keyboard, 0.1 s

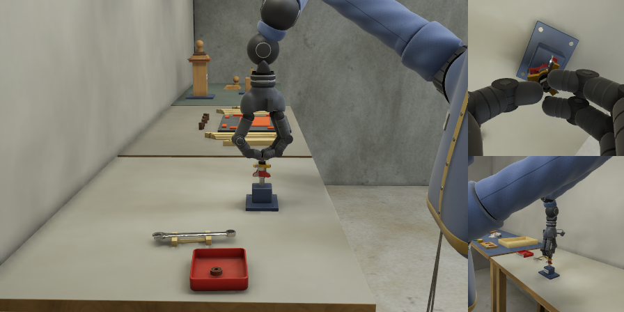R 69 319 1304, 0 100 0, 95 0 31, 1, tips 0 -15 158, 15 11 160, -15 7 159. Base. Camera 440, 0 23 97, 100 1 0

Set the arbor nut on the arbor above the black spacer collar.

> a1 r1 e10 x1
